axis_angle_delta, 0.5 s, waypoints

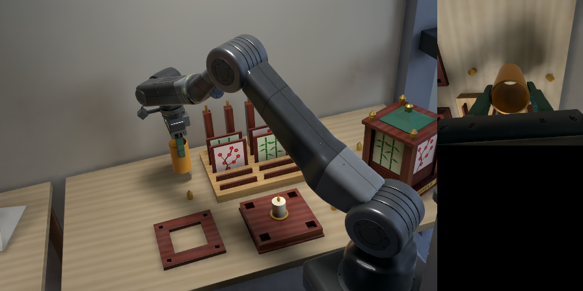R 678 291 121, 0 0 -100, 100 0 0, 58. Camera -479 452 899, 80 -20 -56, -31 -95 -10

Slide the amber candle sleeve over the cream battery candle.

position: -14.2 -8.9 5.3; rotation: 0.03 0.08 -1.00 1.3; gripper: 5.0
